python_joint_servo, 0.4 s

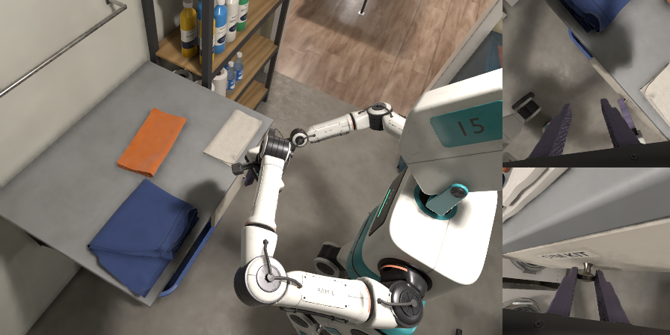R joints 57 40 -86 79 -75 24 -160, 569 -78 50, 36 68 -64, 6 -70 -71, 31. L joints 106 31 -93 100 -81 88 -51, 474 99 313, 12 -6 -99, 86 -50 14, 52. Torso joints 335. Base. Camera 303 584 1201, 21 -52 -83, -84 -53 12
right.servo_j([0.989, 0.700, -1.502, 1.382, -1.313, 0.427, -2.792])
right.gripper.move(0.031)
left.servo_j([1.854, 0.548, -1.617, 1.742, -1.409, 1.531, -0.898])
left.gripper.move(0.052)
torso.move(0.335)
base.move(0.000, 0.000, 0.000)

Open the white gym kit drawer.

right.servo_j([0.991, 0.714, -1.516, 1.410, -1.332, 0.412, -2.767])
right.gripper.move(0.000)
left.servo_j([1.854, 0.548, -1.617, 1.743, -1.409, 1.531, -0.897])
